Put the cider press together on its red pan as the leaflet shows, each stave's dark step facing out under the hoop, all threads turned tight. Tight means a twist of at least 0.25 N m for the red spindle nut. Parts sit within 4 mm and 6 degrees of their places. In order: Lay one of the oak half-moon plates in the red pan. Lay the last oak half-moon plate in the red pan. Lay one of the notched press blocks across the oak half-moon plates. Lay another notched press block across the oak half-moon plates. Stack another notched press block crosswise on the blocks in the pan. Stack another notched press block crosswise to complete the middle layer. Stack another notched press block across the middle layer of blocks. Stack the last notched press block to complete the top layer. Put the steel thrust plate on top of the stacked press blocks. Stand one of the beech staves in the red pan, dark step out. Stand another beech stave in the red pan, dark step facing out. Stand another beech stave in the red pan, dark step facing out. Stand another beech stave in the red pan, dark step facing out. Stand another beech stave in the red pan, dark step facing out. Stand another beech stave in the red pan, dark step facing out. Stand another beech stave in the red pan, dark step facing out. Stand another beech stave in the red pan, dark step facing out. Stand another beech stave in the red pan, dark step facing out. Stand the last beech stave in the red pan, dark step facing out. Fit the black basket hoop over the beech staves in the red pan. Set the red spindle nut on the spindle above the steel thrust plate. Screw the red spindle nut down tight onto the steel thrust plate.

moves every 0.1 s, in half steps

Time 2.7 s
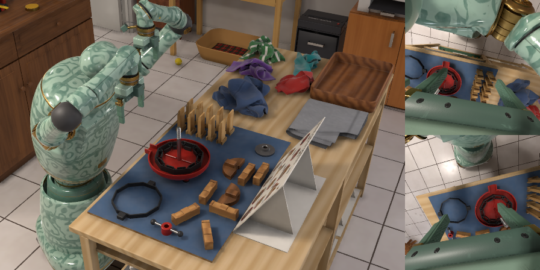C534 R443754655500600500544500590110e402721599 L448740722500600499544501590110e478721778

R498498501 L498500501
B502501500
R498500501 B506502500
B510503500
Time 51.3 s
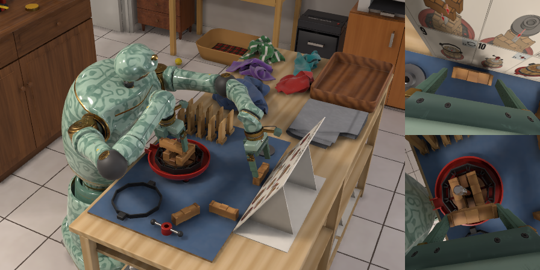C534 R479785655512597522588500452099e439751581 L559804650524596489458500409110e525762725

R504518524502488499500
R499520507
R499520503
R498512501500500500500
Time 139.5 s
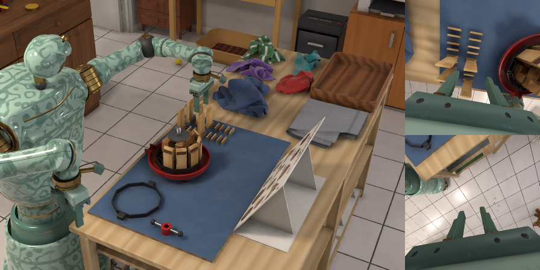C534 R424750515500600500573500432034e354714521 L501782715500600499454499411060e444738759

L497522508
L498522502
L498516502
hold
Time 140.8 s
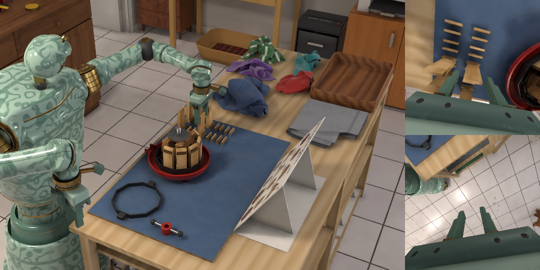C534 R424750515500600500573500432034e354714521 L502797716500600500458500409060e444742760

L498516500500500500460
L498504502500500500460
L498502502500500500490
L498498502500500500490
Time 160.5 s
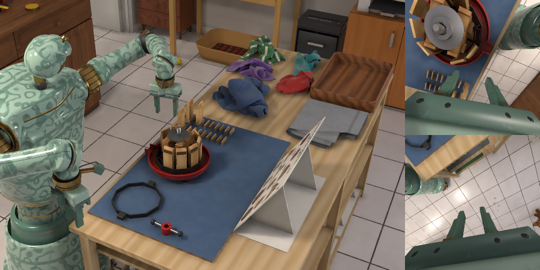C534 R424750515500600500573500432034e354714521 L469773689501600502404501529060e446732756

L505504540500458500500
L508508561498438500500
L513512575492422499500
L515512579486416497500
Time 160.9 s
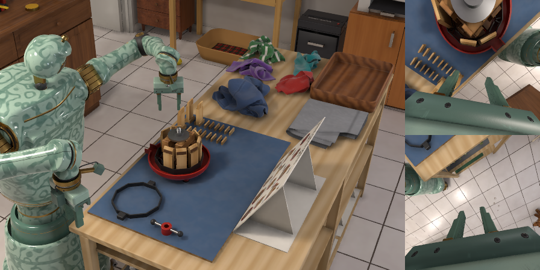C534 R424750515500600500573500432034e354714521 L471775702501600499401500484060e438739764

L513510571484422495500
L512508555487438491500
L509504537491458491500
L504502522494476496500
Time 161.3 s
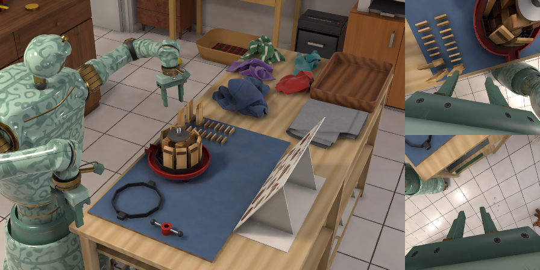C534 R424750515500600500573500432034e354714521 L474777714507599490420500441060e426748771

L505502520494478494500e477526506
L510506533491466489500
L513512545487452485500
L514522555487444483500
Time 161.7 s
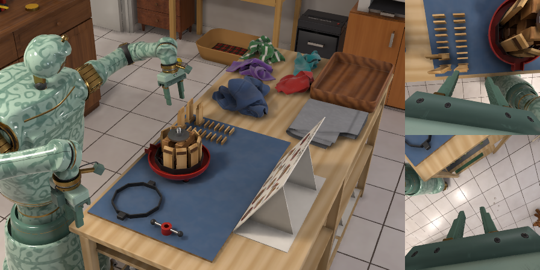C534 R424750515500600500573500432034e354714521 L476779721517597486437500422060e419756773

L511526547491452483500
L506524526497474490500e466536504
L501522510498490496500e486526497
L500524502e492514497
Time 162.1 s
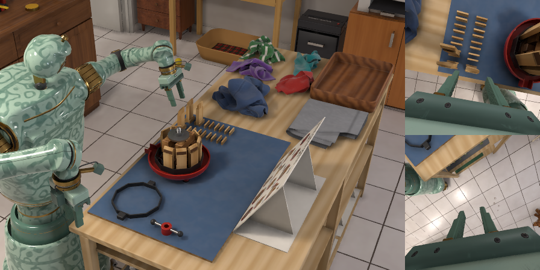C534 R424750515500600500573500432034e354714521 L478784727528595486457500410060e411764774

L500520500
hold
L498500500
hold
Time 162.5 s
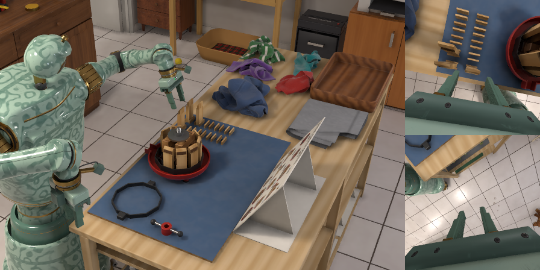C534 R424750515500600500573500432034e354714521 L478787727528595486457500410060e410765774

hold
hold
L500512500500498500500
L500526500500496500500
L500540500
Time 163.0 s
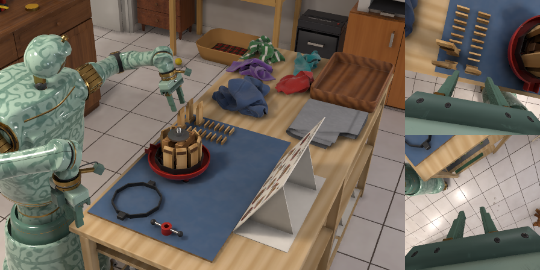C534 R424750515500600500573500432034e354714521 L478791727528595487459500409060e409765774

L498546500e478506504
L498542502e482504503
L498532502500500500460
L500518500500500498460
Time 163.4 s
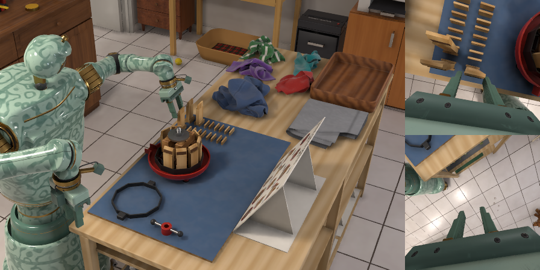C534 R424750515500600500573500432034e354714521 L478799727528595487459500409036e406767774

L500506500500500498460
L498502500500500500490
L500500500500500502490
L500488500500500502490
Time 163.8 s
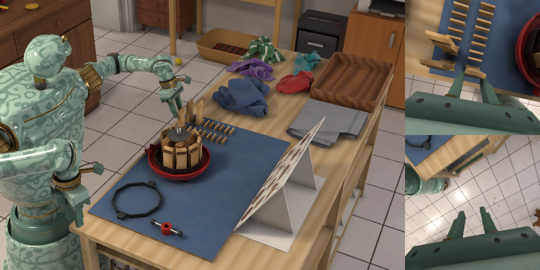C534 R424750515500600500573500432034e354714521 L478799727528595487459500409036e406767774

L498474500500500500500
L498470500
L498474498
L497466492500496500500
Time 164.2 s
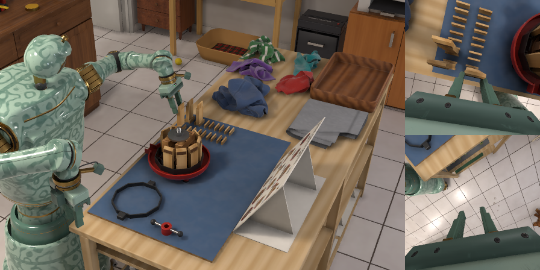C534 R424750515500600500573500432034e354714521 L478793727529595487459500409036e407765775

L493450479500492500500e526486498
L481436453500484500500e544476495
L471432430500474500500e561460492
L467442426500472500500
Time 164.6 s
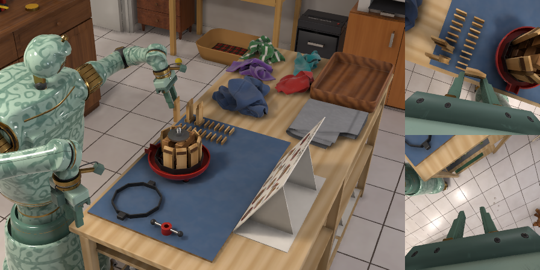C534 R424750515500600500573500432034e354714521 L473780716531595492473500404036e416759774

L471454432500474500500
L477472450500482502500
L484484467498488502500
L486488473498490500500
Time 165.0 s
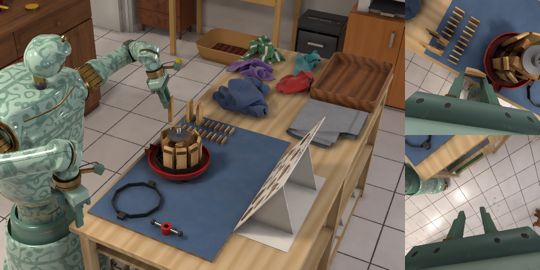C534 R424750515500600500573500432034e354714521 L469774706531595495486500401036e426750771

L484484467500488500500
L478472442500480500500
L470462420498470500500
L465454401498464500500
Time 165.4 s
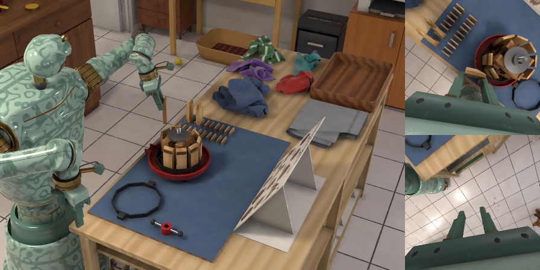C534 R424750515500600500573500432034e354714521 L463768693531595501504500400036e437736764

L467452393498462500500
L473452392500462500500
L481456398498466502500
L491468421498474502500
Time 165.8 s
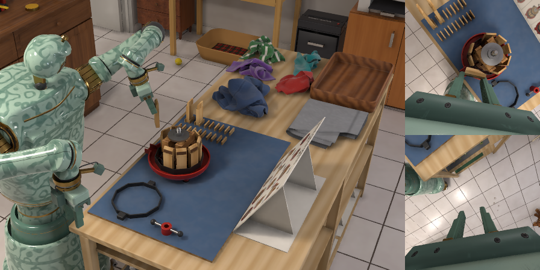C534 R424750515500600500573500432034e354714521 L458758671530595509530500404036e453715739

L500478444498482500500
L502486466498488500500
L504492474498492500500
L507502464500488500500
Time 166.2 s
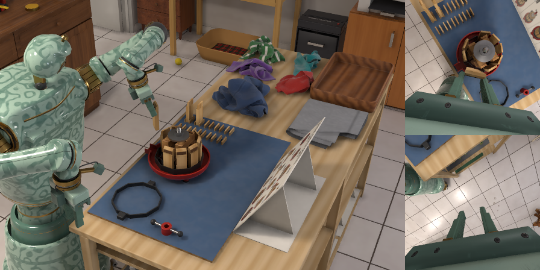C534 R424750515500600500573500432034e354714521 L459756663528595511538500408036e457711728

L509516453500484500500
L509548453500486498500
L507580462498490498500
L503600480498494500500
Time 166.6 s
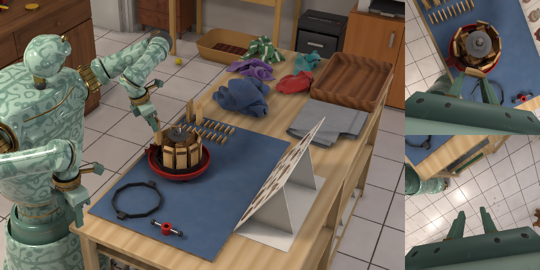C534 R424750515500600500573500432034e354714521 L461768654527595515547500412036e463714716

L500600494
L498578500
L496550502
L496526502
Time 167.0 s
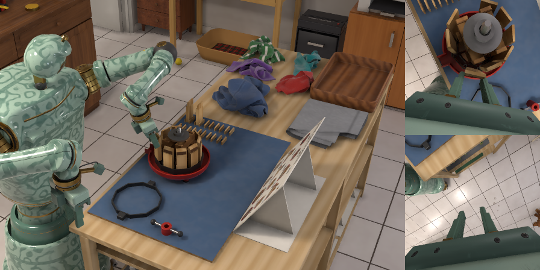C534 R424750515500600500573500432034e354714521 L461783653527595514548500412036e467724714

hold
hold
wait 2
L502500502
L506502502500498500500
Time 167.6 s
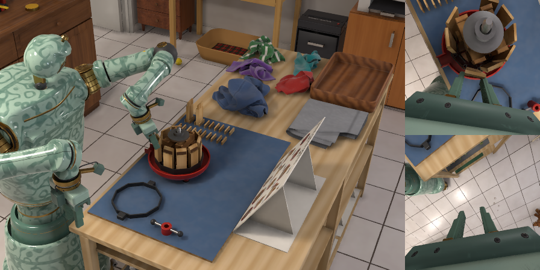C534 R424750515500600500573500432034e354714521 L462784653527595514548500412036e467725714

L508504505
L510504505
L506506502
L500508502
